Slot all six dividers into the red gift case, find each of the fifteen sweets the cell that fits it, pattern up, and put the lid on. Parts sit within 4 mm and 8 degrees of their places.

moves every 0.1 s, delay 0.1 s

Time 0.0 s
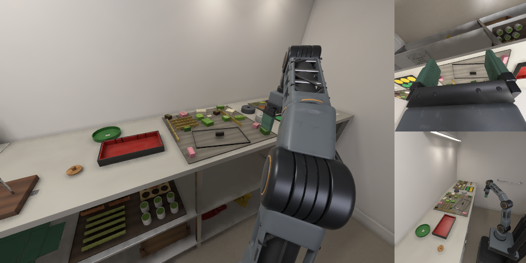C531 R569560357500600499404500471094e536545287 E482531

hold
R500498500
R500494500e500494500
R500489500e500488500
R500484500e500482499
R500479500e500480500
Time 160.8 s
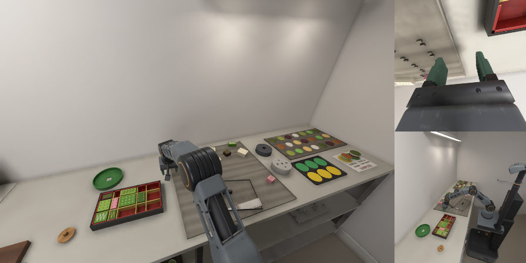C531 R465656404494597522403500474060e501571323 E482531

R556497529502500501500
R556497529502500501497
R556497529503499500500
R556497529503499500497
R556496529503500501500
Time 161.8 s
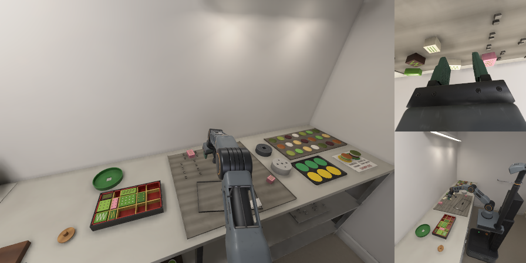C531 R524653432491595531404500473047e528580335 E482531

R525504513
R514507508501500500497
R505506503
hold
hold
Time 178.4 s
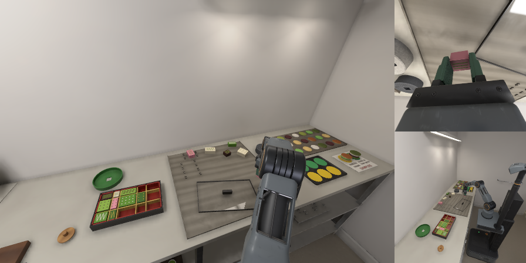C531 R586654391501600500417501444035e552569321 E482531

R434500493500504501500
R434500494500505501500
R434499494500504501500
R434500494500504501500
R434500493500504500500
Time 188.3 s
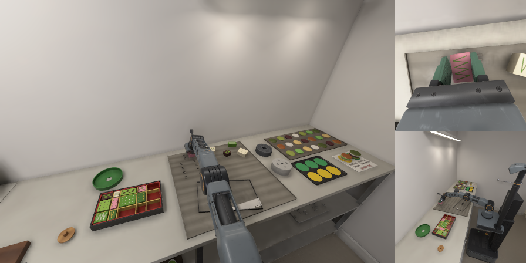C531 R490661456478579558593500536041e514608345 E482531

R486478470498489499500
R480490452496480497500
R476496441496475495500
R474499439496473495500
R473501438496472496500
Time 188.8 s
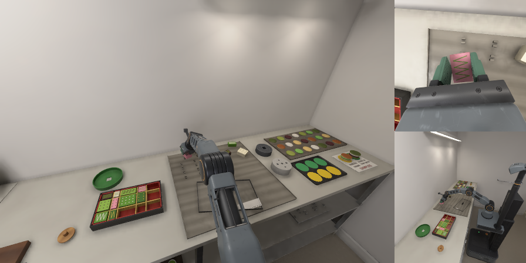C531 R482652439468582548582498557041e513584336 E482531

R473501438496472498500
R473500438497473499500
R473500438497473500500
R473500437497473501500
R474499437498473502500
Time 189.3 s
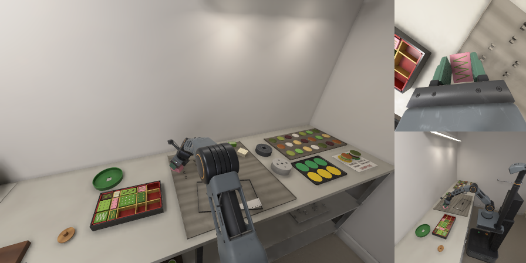C531 R468652407454585525546499589041e511568324 E482531

R474499438499473503500
R473499438500472504500
R474499439500472505500
R475499441500474506500
R479501449500478506500
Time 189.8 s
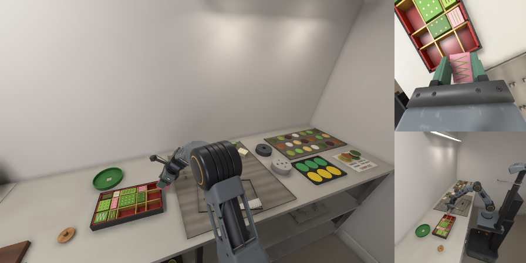C531 R453651376443582499500501600041e508560313 E482531

R483504459500482505500
R489508474499489503500
R494510486
R498508495500499500500
hold
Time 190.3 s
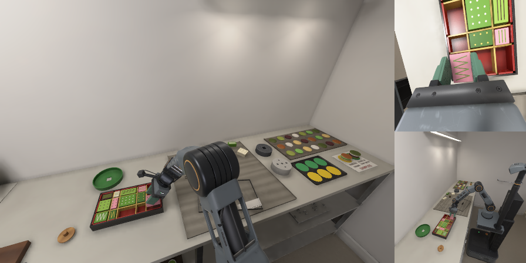C531 R446654358440578484475500597041e505558309 E482531

hold
hold
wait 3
R499504500
R499508499
R499510499
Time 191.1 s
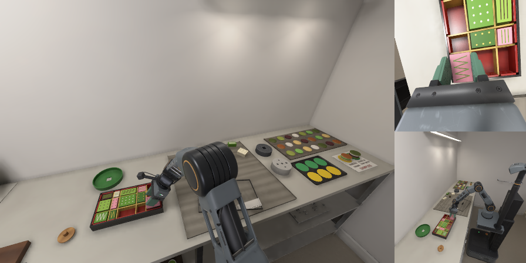C531 R445656357440579484474500597041e505559310 E482531

R500510500
R500511500
R500510500
R500506500
hold
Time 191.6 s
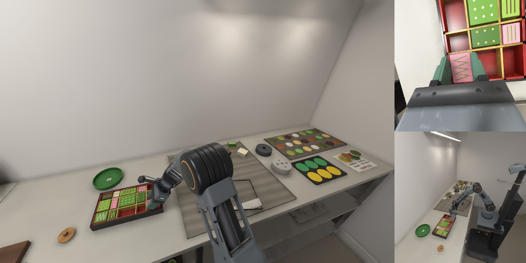C531 R445661357440579484474500597041e503561312 E482531

hold
R500501500500500500506
hold
hold
hold
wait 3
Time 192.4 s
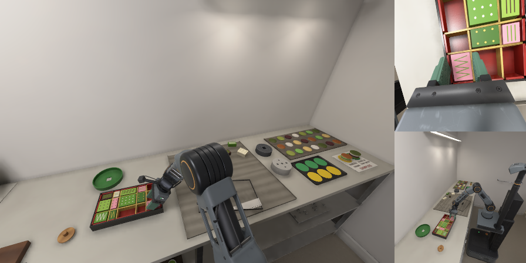C531 R445661357440578484474500597047e503561313 E482531

hold
R501493499
R501484499
R500474500
R500470500
R500474500
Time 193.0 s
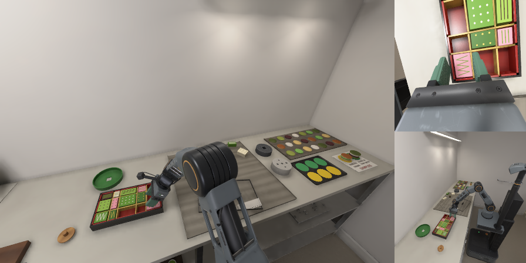C531 R445654357440579484474500597047e505558310 E482531

R500482500
R500491500
hold
R500500500
hold
hold
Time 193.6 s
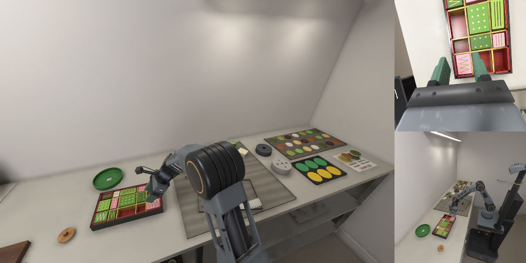C531 R445647357440579484474500597047e507555306 E482531

hold
B497500500
B489500500
B476500500
B462500500
B451500501
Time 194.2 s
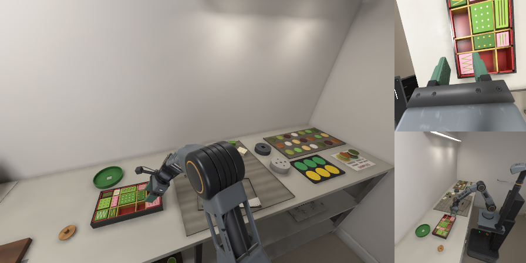C531 R445648357440579484474500597047e507555305 E482531

B443500501
B437500501
B433500500
B433500500
B435500500
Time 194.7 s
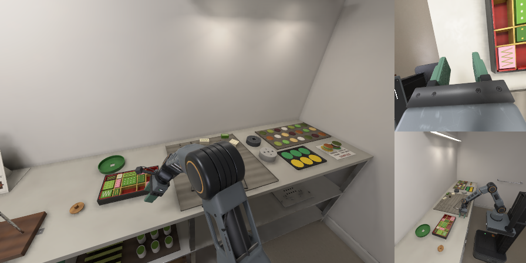C531 R445647357440579484474500597047e507555306 E482531

B440500501
B448500501
B458500501
B470500500
B483500500
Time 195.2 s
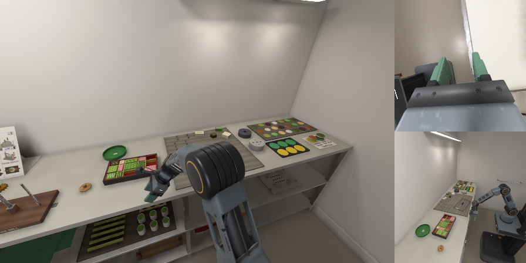C531 R445647357440579484474500597047e507555306 E482531

B494500498
B499500491
B501500479
B500500466
R501500501 B500500455
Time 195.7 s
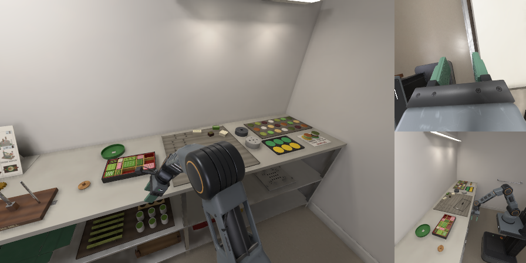C531 R445647357440579484474500597047e507555306 E482531

B500500446
R501500501 B500500438
B500500431
B500500425
R501499500 B500500420
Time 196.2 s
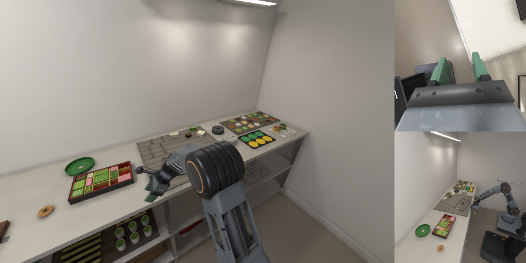C531 R445647357440579484474500597047e507556306 E482531

B500500417
B500500417
B500500418
B500500420
R500500500 B500500424
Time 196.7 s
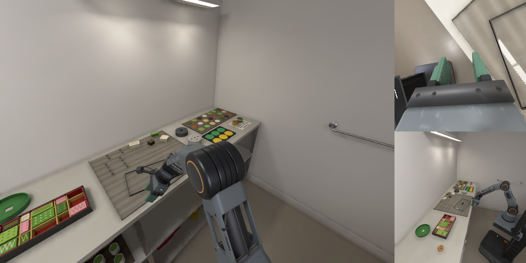C531 R446647357440579484474500597047e507555306 E482531

B500500430
B500500438
B500500446
B500500456
R499500499 B500500466
